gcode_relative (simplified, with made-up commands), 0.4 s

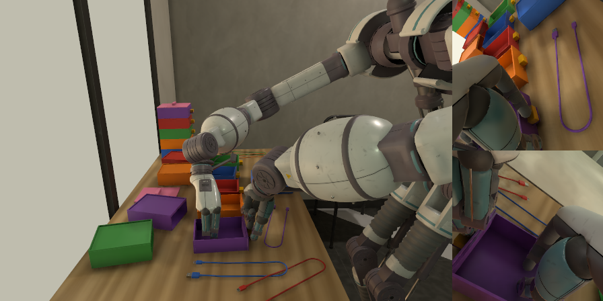R 660 231 24, -2 0 -100, -9 100 0, 4, tips 21 42 153, 23 77 155, 9 55 93. L 548 248 49, 21 2 -98, -18 98 -2, 16, tips 22 -31 153, 23 -82 154, 9 -54 93. Base. Camera 591 970 509, 3 -95 -31, -100 -2 -3

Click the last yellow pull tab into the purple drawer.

T1 G91 G1 X0.4 Y0.5 Z19.7 A0.0 B0.0 C0.0 S8.1
T1 M100 (thumb) 0.0 -2.1 0.0
T1 M100 (index) 0.1 1.7 -0.4
T2 G91 G1 X-1.4 Y1.2 Z21.2 A0.5 B0.4 C0.0 S20.9
T2 M100 (thumb) -0.4 1.9 0.0
T2 M100 (index) -0.6 -4.8 0.2
